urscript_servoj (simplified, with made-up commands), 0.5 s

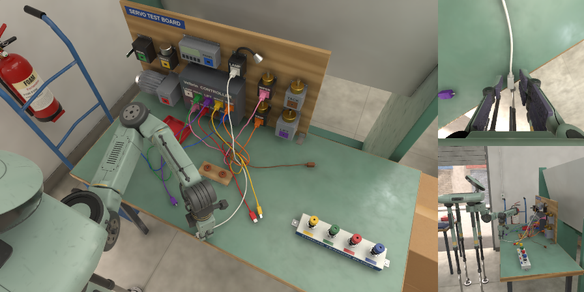R joints -19 96 79 140 -107 -93 96, 401 -228 35, -7 5 -100, -60 -80 0, 32. Torso joints 597. Base. Camera 160 -480 1008, 48 30 -83, 45 -89 -6
servoj([-0.3343, 1.6714, 1.3869, 2.4367, -1.8631, -1.6195, 1.6675])
rq_move(187)
set_torso([0.597])
set_base([0.000, 0.000, 0.0000])

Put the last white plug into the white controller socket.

servoj([-0.3323, 1.6561, 1.4198, 2.4428, -1.8282, -1.6112, 1.6721])
rq_move(255)
set_base([0.000, 0.000, -0.0001])
